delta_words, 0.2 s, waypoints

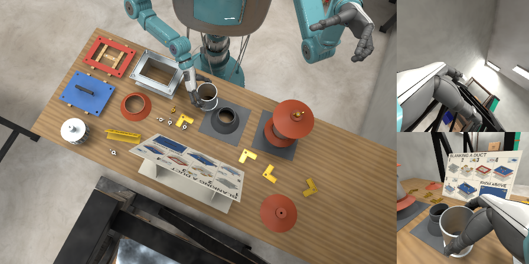R 39 1136 500, 64 74 -19, -29 0 -96, 96, tips 15 -10 123, 21 103 124, 4 106 125. L 313 564 379, -78 -13 -61, -62 25 74, 96, tips 15 12 123, 21 -106 124, 4 -106 125. Base. Camera 1251, 1 96 28, 100 -1 0

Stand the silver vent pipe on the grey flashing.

R right 2 down 3 tipaway 0 close 15t500508501i500492501m500487501 L right 0
